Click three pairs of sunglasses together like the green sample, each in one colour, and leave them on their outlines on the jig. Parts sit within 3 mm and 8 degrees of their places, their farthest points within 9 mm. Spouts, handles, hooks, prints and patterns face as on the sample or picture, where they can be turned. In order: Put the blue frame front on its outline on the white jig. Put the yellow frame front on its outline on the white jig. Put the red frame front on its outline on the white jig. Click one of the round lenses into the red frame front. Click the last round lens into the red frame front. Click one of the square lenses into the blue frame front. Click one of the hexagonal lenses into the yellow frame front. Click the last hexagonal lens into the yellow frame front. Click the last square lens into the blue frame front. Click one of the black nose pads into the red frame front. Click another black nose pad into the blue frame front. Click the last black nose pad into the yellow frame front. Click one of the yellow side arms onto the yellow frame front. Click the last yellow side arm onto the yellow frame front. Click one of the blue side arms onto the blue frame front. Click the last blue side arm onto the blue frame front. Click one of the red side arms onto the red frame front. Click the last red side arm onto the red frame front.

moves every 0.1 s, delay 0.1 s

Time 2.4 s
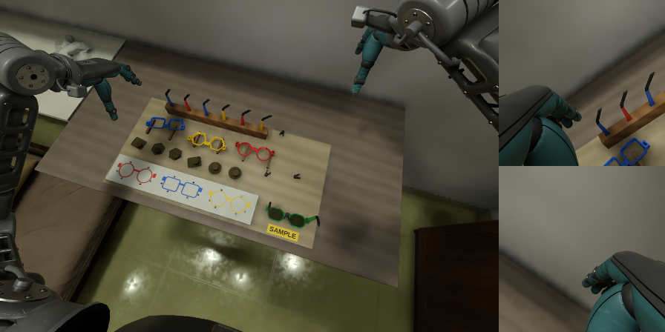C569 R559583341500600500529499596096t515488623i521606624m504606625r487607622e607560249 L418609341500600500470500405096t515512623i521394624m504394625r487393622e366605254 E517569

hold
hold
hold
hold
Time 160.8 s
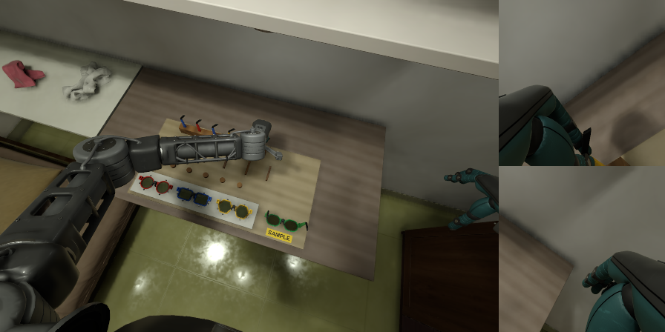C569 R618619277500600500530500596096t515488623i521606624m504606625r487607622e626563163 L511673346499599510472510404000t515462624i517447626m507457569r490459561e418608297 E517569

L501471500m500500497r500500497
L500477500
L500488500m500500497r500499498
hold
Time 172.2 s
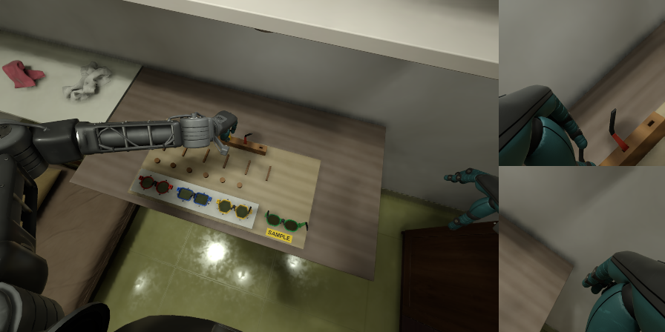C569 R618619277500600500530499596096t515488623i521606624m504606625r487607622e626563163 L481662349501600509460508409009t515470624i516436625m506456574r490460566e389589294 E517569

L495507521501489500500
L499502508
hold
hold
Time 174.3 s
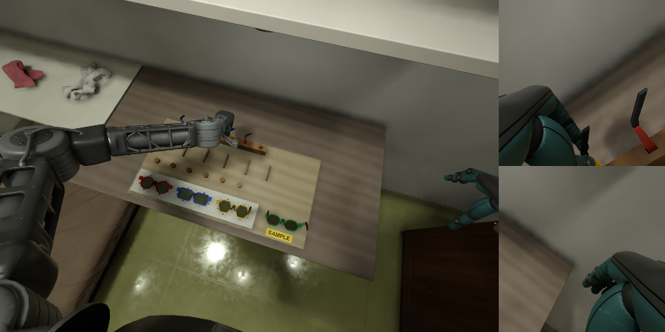C569 R618619277500600500530499596096t515488623i521606624m504606625r487607622e626563163 L479676357500599510473510404000t515462624i516442625m506456574r490460566e395596294 E517569

Lt500496500i501504500
Lt500499500i500501500
Lt500495498i500505498m500500498r500500498
Lt501493497i501507497m500500497r500500497
Lt500492497i501508497m500500497r500500497
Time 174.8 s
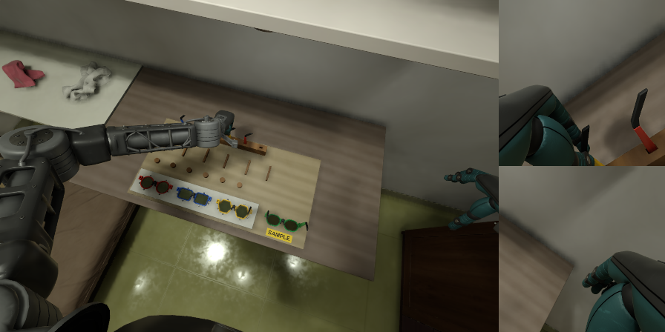C569 R618619277500600500530499596096t515488623i521606624m504606625r487607622e626563163 L479676357500599510473510404000t515460625i516444626m506456574r490460566e395596294 E517569

Li501507498m500500497r500500497
L500499500t501492498m500500497r500500497
L500497500m500500497r500500497
L500487500
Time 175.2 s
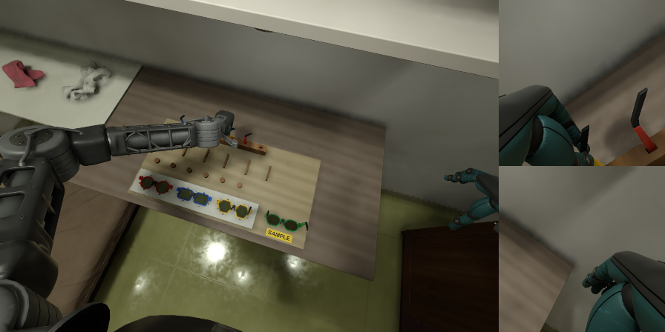C569 R618619277500600500530499596096t515488623i521606624m504606625r487607622e626563163 L479676356499599510473510404000t515460624i516444625m506456569r490460561e394595294 E517569

L500478500m500500497r500499497
L500472501e494486502
L500474500m500500497e494486502
L500482500r499499499
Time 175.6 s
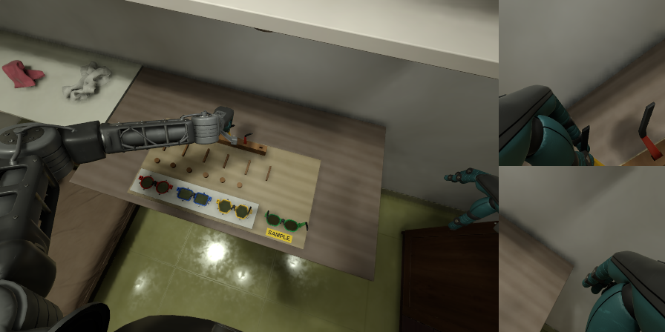C569 R618619277500600501530499596096t515488623i521606624m504606625r487607622e626563163 L479667357500599511473510404000t515460624i516444625m506456566r490459558e392591295 E517569

hold
hold
hold
L501498491500507500500
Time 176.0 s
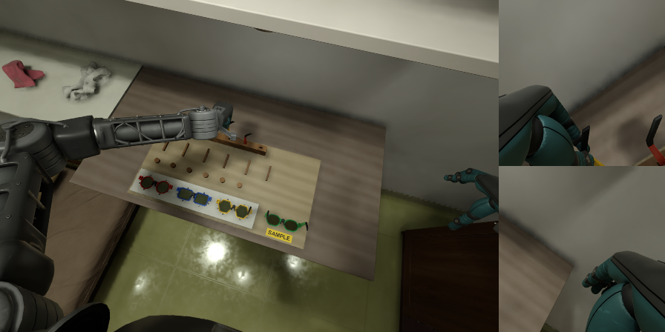C569 R618619277500600500530499596096t515488623i521606624m504606625r487607622e626563163 L479664356499599510473510404000t515460624i516444625m506456565r489458557e392590295 E517569

L502496481500515500500
L499496469500522500500
L497498462500527500500
L494500456499531499500
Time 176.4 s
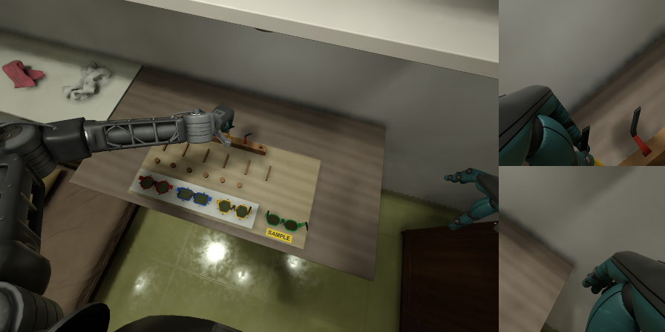C569 R618619277500600501530499596096t515488623i521606624m504606625r487607622e626563163 L479663348502599511453510413000t515460624i516444625m506456565r489458557e384587291 E517569

L494501454499532499500e474482484
L493501454499533499500
L493501454499533499500
L492502455499532500500
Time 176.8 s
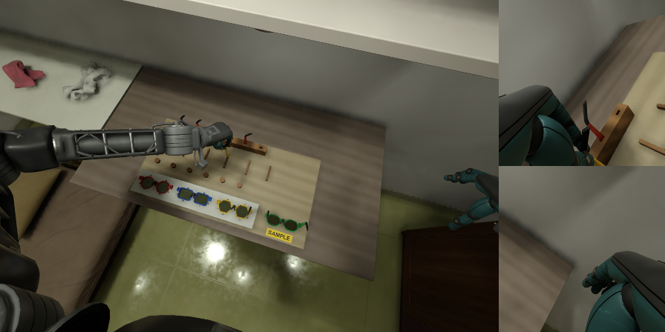C569 R618619277500600501530499596096t515488623i521606624m504606625r487607622e626563163 L477663332506599508423510437000t515460624i516444625m506456565r489458557e376582286 E517569

L492503456499531500500
L493503460499529500500e497476501
L492503464499527500500e500478503
L492504467499525500500e498490499
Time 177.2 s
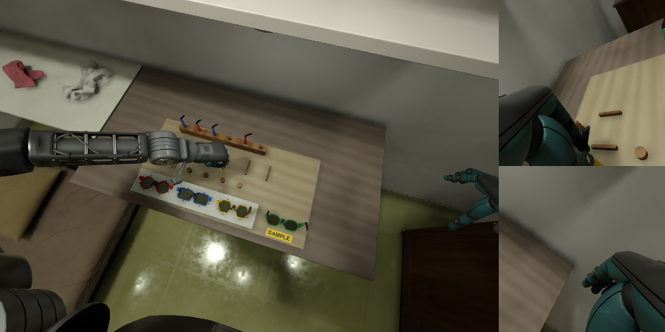C569 R618619277500600501530499596096t515488623i521606624m504606625r487607622e626563163 L474664314509599504404510474000t515460624i516444625m506456565r489458557e372574283 E517569

L492505464499526500500e494507492
L493505462499528500500
L494504465499526499500
L495502474500520499500
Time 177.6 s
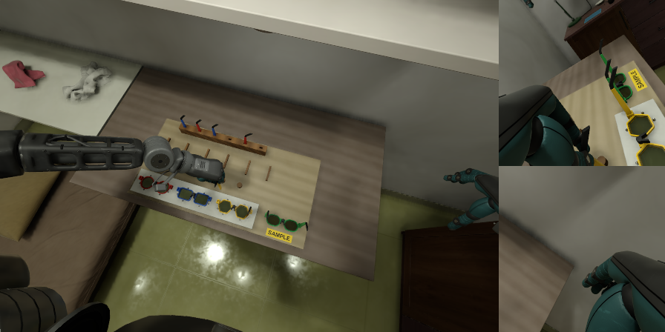C569 R618620277500600500530500596096t515488623i521606624m504606625r487607622e626563163 L471666298511599499402510514000t515460624i516444625m506456565r489458557e370575281 E517569

L497501485500511500500
hold
hold
hold
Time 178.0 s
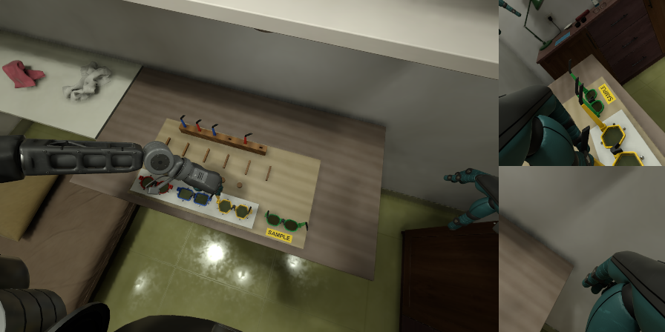C569 R618619277500600500530499596096t515488623i521606624m504606625r487607622e626563163 L470666293511599498404511528000t515460624i516444625m506456565r489458557e369575280 E517569

hold
L499502500
L498503499
L497505498
L497505497
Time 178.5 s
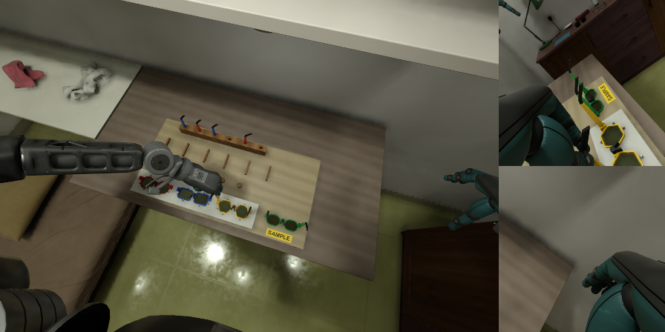C569 R618619277500600500530499596096t515488623i521606624m504606625r487607622e626563163 L470667292511599498404511527000t515460624i516444625m506456565r489458557e369576280 E517569

L497505498
L498504498
L498504499
L499505499
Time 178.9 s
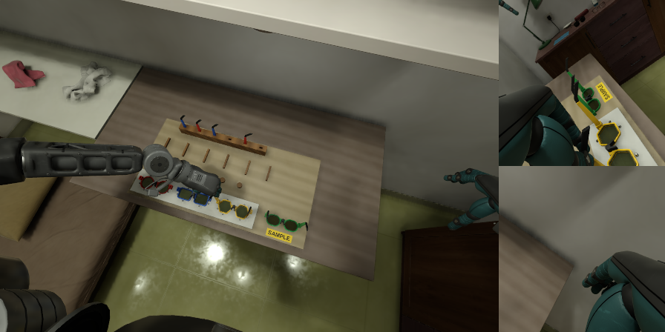C569 R618619277500600500530499596096t515488623i521606624m504606625r487607622e626563163 L469669292511599498404511527000t515460624i516444625m506456565r489458557e369576280 E517569

L499505499
L500504499
L500504500
L500505500
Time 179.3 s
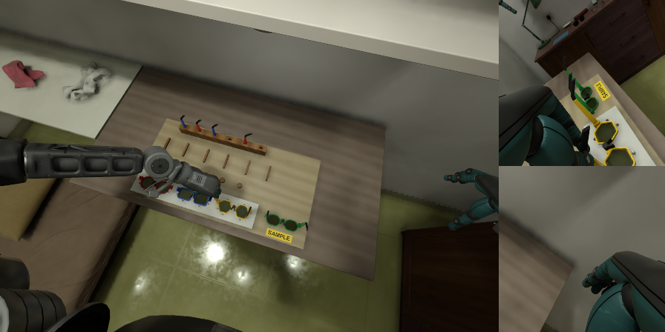C569 R618619277500600500530499596096t515488623i521606624m504606625r487607622e626563163 L468671291511599498404511527000t515460624i516444625m506456565r489458557e369577280 E517569

L500505500
L500504500
L500503500
L500503500
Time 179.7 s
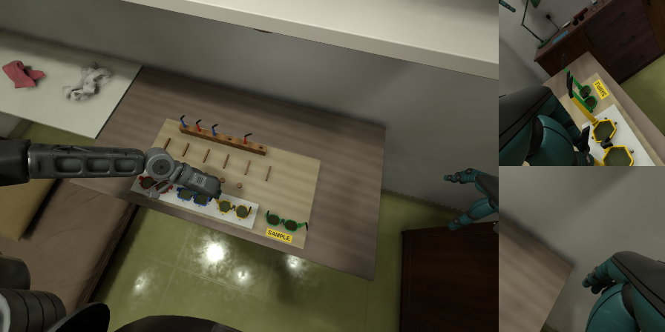C569 R618619277500600500530499596096t515488623i521606624m504606625r487607622e626563163 L468673291511599498404511527000t515460624i516444625m506456565r489458557e370578280 E517569

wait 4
L500501500t501495498i501505498
Lt500498499i500502499
Lt500501500i500499500
Lt500503500i500497500
Lt500505500i499495500
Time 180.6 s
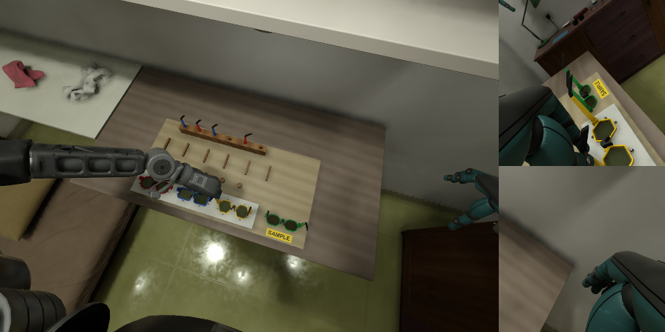C569 R618619277500600500530499596096t515488623i521606624m504606625r487607622e626563163 L468673291511599498404511527000t515461624i516443625m506456565r489458557e370578281 E517569

Lt500510500i499492500m500501503r500501504
Lt500507500i499496500m500502504r500501505
Lm500500507r501501506
L500498500r501501505
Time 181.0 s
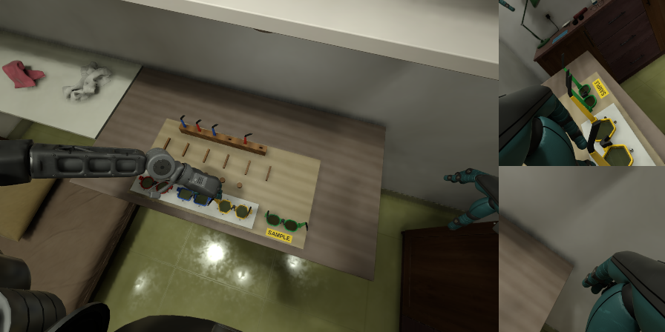C569 R618619277500600500530499596096t515488623i521606624m504606625r487607622e626563163 L468673291511599498404511527007t515469624i515437625m506457568r489459562e370578281 E517569

L500488500
L500477500500499501500m500500502
L500473500500496502500m500500502
L501477500501493504500e494487495
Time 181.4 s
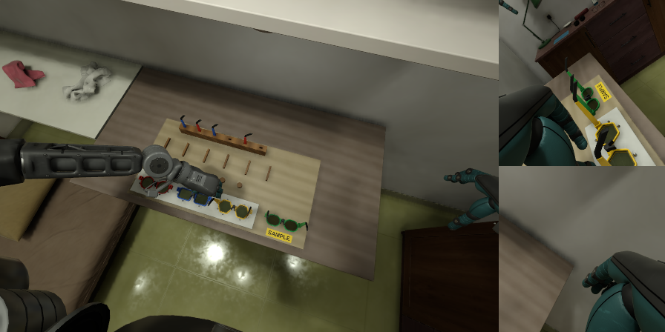C569 R618619277500600501530499596096t515488623i521606624m504606625r487607622e626563163 L468666291509600498404510525008t515469624i515437625m506457573r490460566e368575278 E517569

L501484497501490507500e498488499
L502489495500488508500
L501494496500491506500
hold
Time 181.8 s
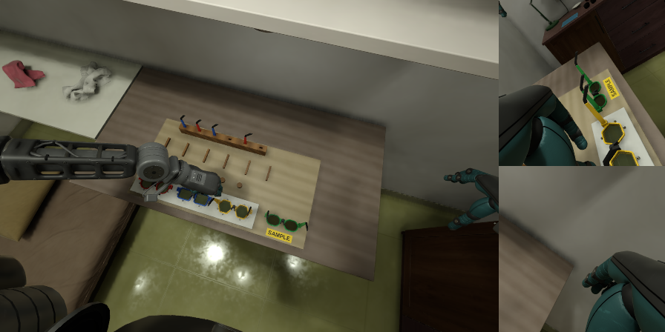C569 R618619277500600500530500596096t515488623i521606624m504606625r487607622e626563163 L468661290500600499401501512008t515469624i515437625m506457574r490460566e367572278 E517569

L500500500
hold
hold
L499501495t500495500i501504500
L497501490
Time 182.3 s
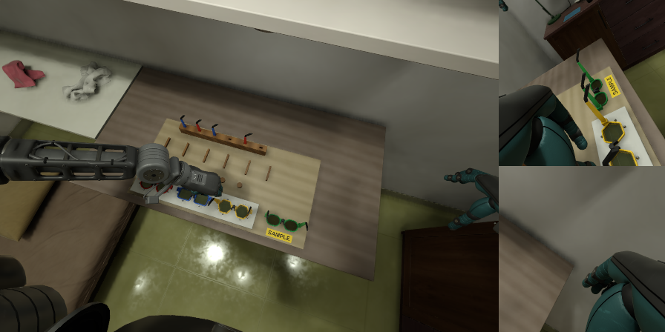C569 R618619277500600500530499596096t515488623i521606624m504606625r487607622e626563163 L468661290500600500401500512007t515469624i515437625m506457574r490460566e367572278 E517569

L496502487500499500500i500505500
L496502487t500496500i500504500
L497502487t500496500i500505500
L497502487t500496500i501505500
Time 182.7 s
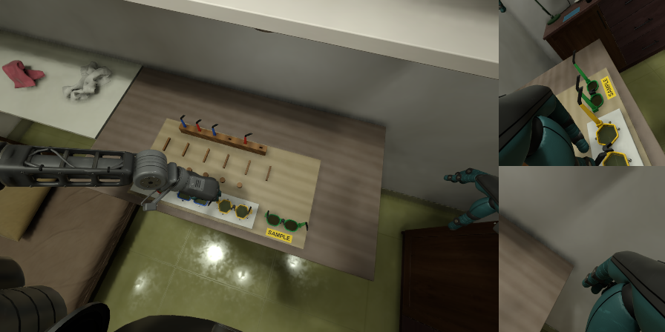C569 R618619277500600500530499596096t515488623i521606624m504606625r487607622e626563163 L467662285500600500401500511000t515463624i516443625m506456574r490460566e365572275 E517569

L498503492t500496500i501505500
L499504497t500496500i501504500
L500505500t500498499i500503499
L500504500t500493497i501509497m500500499r500500499
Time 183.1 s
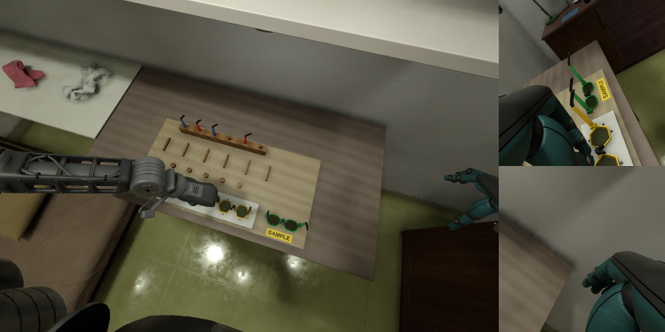C569 R618619277500600500530499596096t515488623i521606624m504606625r487607622e626563163 L466663282500600500401500511000t515460625i517447626m506456574r490460566e365573275 E517569

L500503502t500492497m500500497r500500497
L501502505i501507498
L502501507m500500497r500500497
L502501508m500500497r500499498
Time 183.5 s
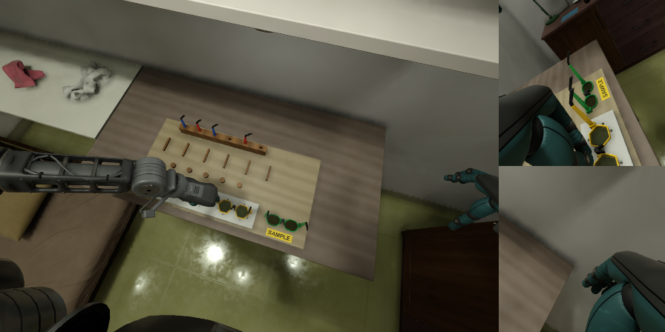C569 R618619277500600500530499596096t515488623i521606624m504606625r487607622e626563163 L467664283500600500401500511000t515458624i517450625m506456571r490460563e365573275 E517569

L502502508
L502503507
L501505505
L500506502i501507498
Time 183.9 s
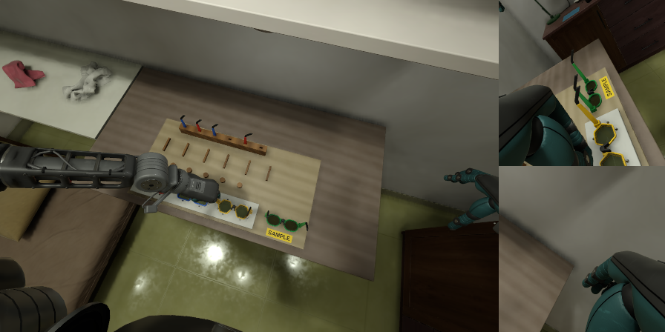C569 R618619277500600501530499596096t515488623i521606624m504606625r487607622e626563163 L468663286500600500401500511000t515459624i517450625m506456569r490459561e366573276 E517569

L499507501
L499508501
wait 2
L499505501t501494499i501506498
L499502501t500499500i500500499m500500502r500501502
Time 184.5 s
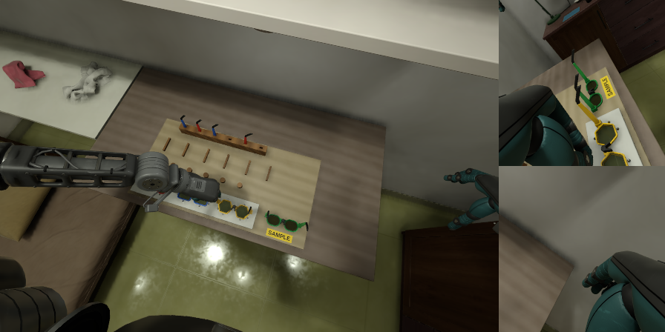C569 R618620277500600501530499596096t515488623i521606624m504606625r487607622e626563163 L468663286500600500401500511000t515458624i517450625m506456569r490459561e366573277 E517569

L500501501t500507500i499492500m500500505r500501504
L500502501t500509500i499490500m500500505r500501505
Lt500509500i499490500
Lt500508501i500495500
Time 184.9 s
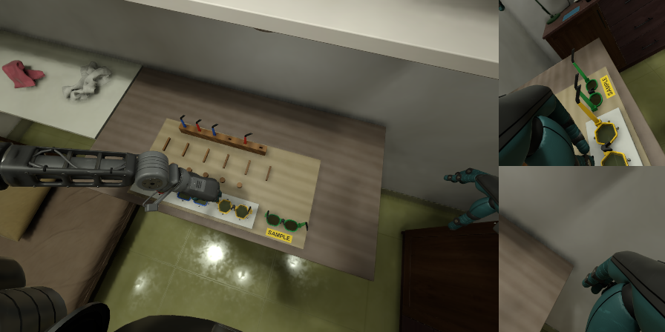C569 R618619277500600500530499596096t515488623i521606624m504606625r487607622e626563163 L468663286500600500401500511000t515464624i516442625m506456574r490460566e366573277 E517569

Lt500502500i500499500
L500498500t500503500i499497500
L500490502500499500500t500502500
L500482506500496500500
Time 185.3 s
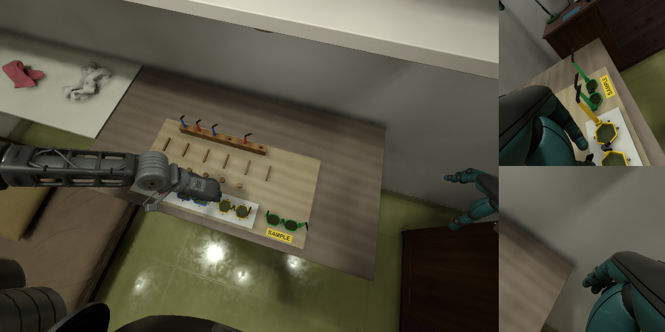C569 R618619277500600500530499596096t515488623i521606624m504606625r487607622e626563163 L468663286500600500401500511007t515469624i515438625m506456574r490460566e366573277 E517569

L499482519500489499500
L498487533500482499500
L496493548500475498500
L496497556501470498500
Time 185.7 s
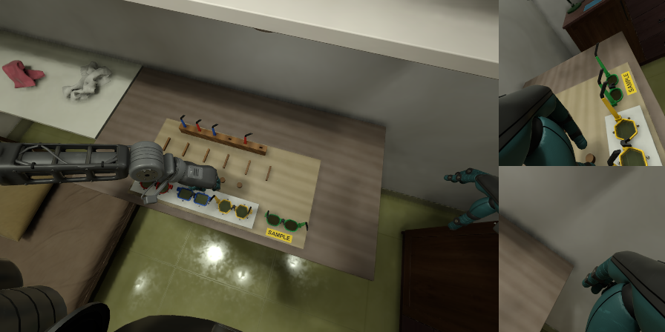C569 R618619277500600501530499596096t515488623i521606624m504606625r487607622e626563163 L467657298501600500401501488009t515471624i515436625m506456574r490460566e364571274 E517569

L495501560502468498500
L496502560502468498500
L496504561502468498500
L496505561502468499500
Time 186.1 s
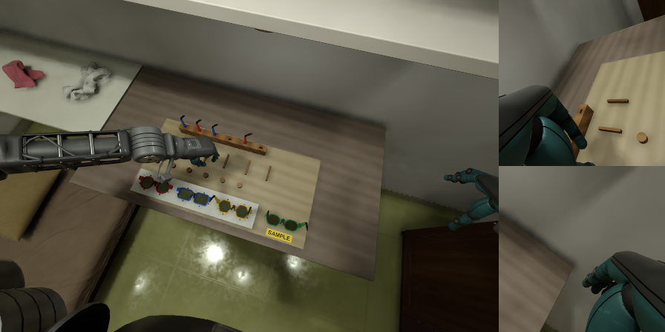C569 R618619277500600500530499596096t515488623i521606624m504606625r487607622e626563163 L465657322503600502415504447009t515471624i515436625m506456574r490460566e367573277 E517569

L496507561503467499500
L497508560503467499500
L497510559503468499500e524511523
L497511556503470500500
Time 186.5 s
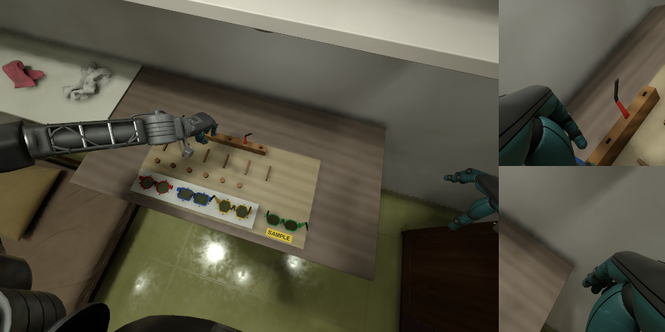C569 R618619277500600500530500596096t515488623i521606624m504606625r487607622e626563163 L464660343503600506442506419009t515471624i515436625m506456574r490460566e372577283 E517569

L498510547503474500500
L498510535502480500500
L499507519501489501500
hold
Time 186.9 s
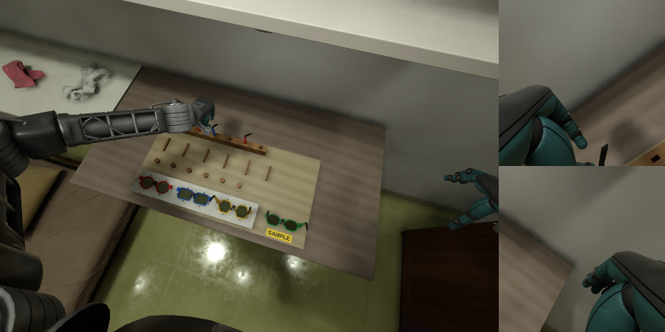C569 R618619277500600500530499596096t515488623i521606624m504606625r487607622e626563163 L463664361500600509472509404009t515471624i515436625m506456574r490460566e383582291 E517569

hold
L500500499500500500500
hold
L500504500
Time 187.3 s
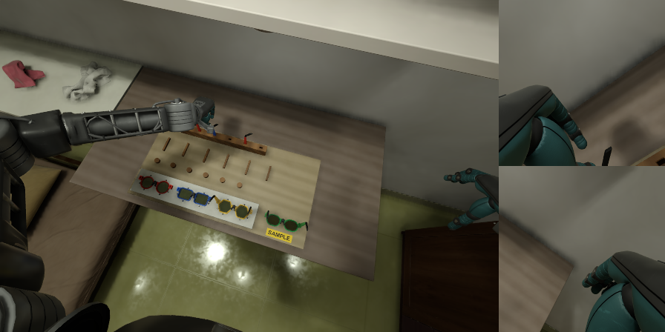C569 R618619277500600500530499596096t515488623i521606624m504606625r487607622e626563163 L463664361500600509473509404009t515471624i515436625m506456574r490460566e383582292 E517569

L500511500
L500519500
L500523501501501500500
L500523500
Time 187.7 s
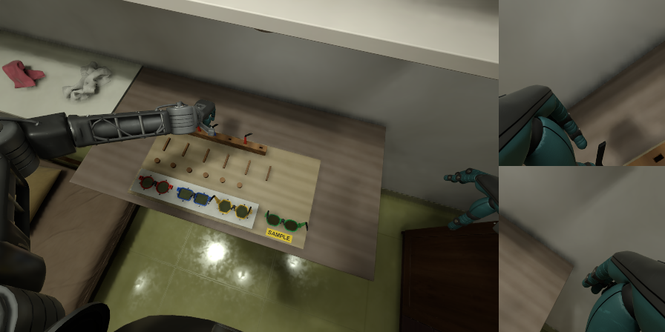C569 R618619277500600500530499596096t515488623i521606624m504606625r487607622e626563163 L463670362500600509472509404009t515471624i515436625m506456574r490460566e385585292 E517569

L499520500
L500514500
hold
hold
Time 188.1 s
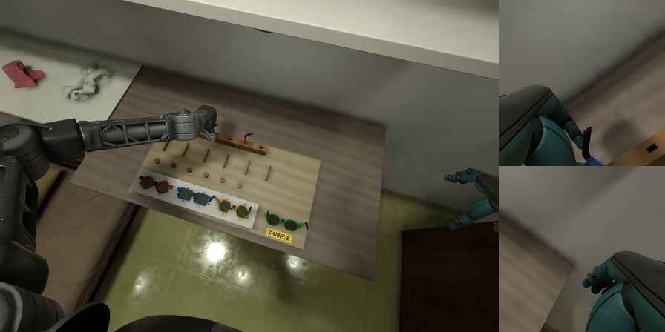C569 R618619277500600500530499596096t515488623i521606624m504606625r487607622e626563163 L463676362500600510472509405009t515471624i515436625m506456574r490460566e386588292 E517569

hold
Lt500495500i500503500
hold
Lt500495500i500504500
Lt500496500i500504500
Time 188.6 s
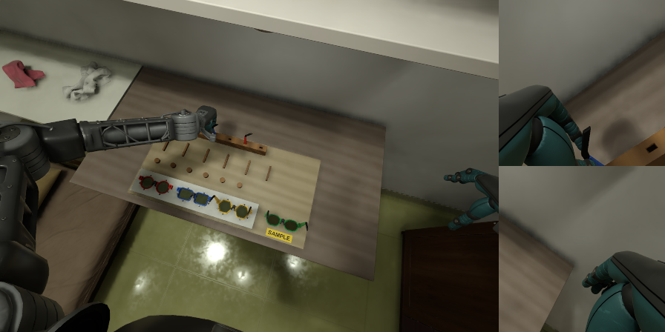C569 R618619277500600500530499596096t515488623i521606624m504606625r487607622e626563163 L463676362500600510472509405003t515466624i515439625m506456574r490460566e386588292 E517569

Lt500496500i500504500
Lt500496500i501504500
Lt500496500i501504500
Lt500496500i501504500
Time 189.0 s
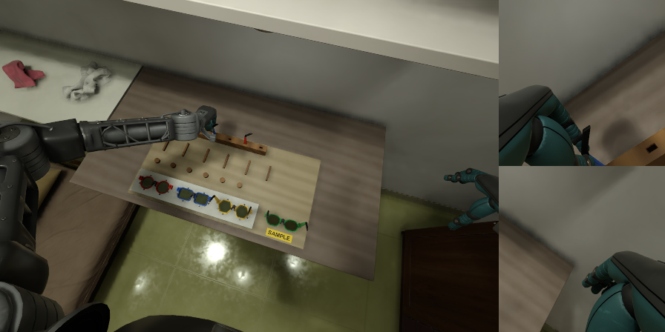C569 R618619277500600500530499596096t515488623i521606624m504606625r487607622e626563163 L463676362500600510472509405000t515462624i516444625m506456574r490460566e386588292 E517569

Lt500499500i500501500
Lt500495498i500505498m500500499r500500498
Lt501494497i501507497m500500497r500500497
Lt501492497i501508497r500500497
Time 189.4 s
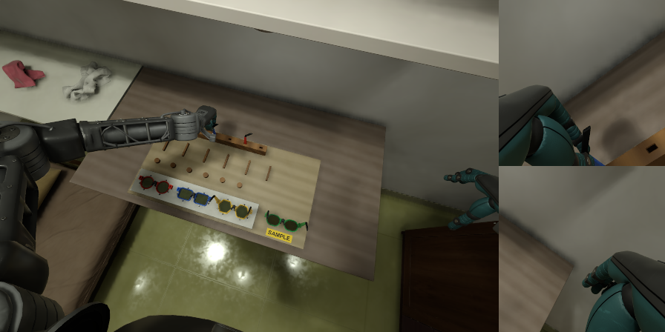C569 R618619277500600500530499596096t515488623i521606624m504606625r487607622e626563163 L463676362500600510472509405000t515461624i516445625m506456573r490460565e386588292 E517569

Li501507498m500500497r500500497
Lm500500497r500500497
Lm500500497r500500497
L500499500
L500493500m500500497r500499498
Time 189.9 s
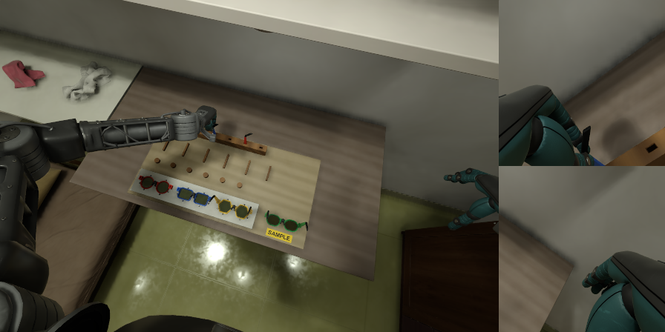C569 R618619277500600500530499596096t515488623i521606624m504606625r487607622e626563163 L463676362500600510472509405000t515461624i516445625m506456569r490460561e386588292 E517569

L500482500e495489500
L500474500e493484500
L500471500m500499498r499499498
L500478500
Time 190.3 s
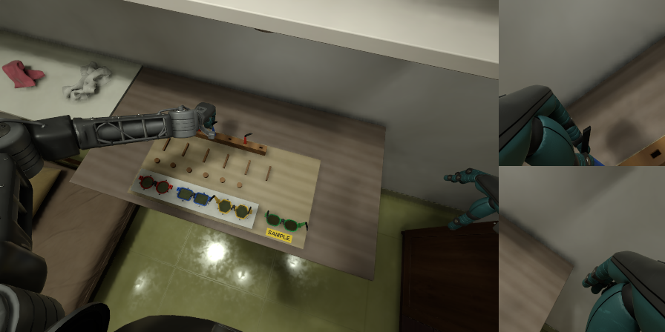C569 R618619277500600501530499596096t515488623i521606624m504606625r487607622e626563163 L463669362500599510472510405000t515461624i516445625m507456566r490459559e384583292 E517569

L500488500
L500497500
hold
hold
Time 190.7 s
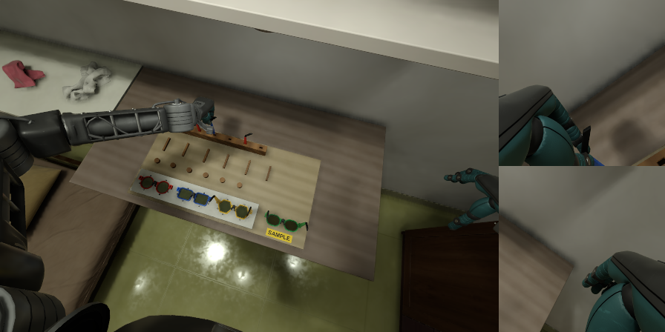C569 R618619277500600500530499596096t515488623i521606624m504606625r487607622e626563163 L463665361500600510472509405000t515461624i516445625m507455565r489458557e383582291 E517569

L500497490500506500500
L500494479500514500500
L498493467500522499500
L498494460500527499500
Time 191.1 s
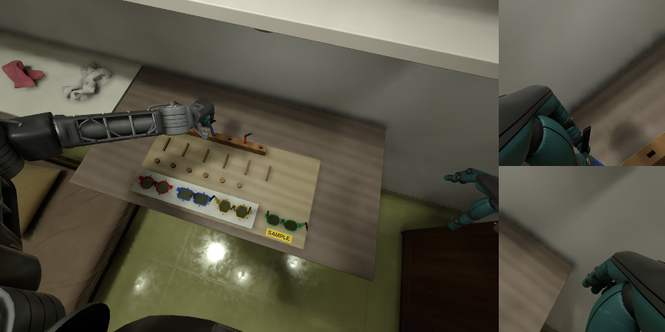C569 R618619277500600500530499596096t515488623i521606624m504606625r487607622e626563163 L463663354502599510456510410000t515461624i516445625m507455565r489458557e378580288 E517569

L499495455500531499500
L499496453500532499500
L499498453500532499500
L499500453499531500500e488481489
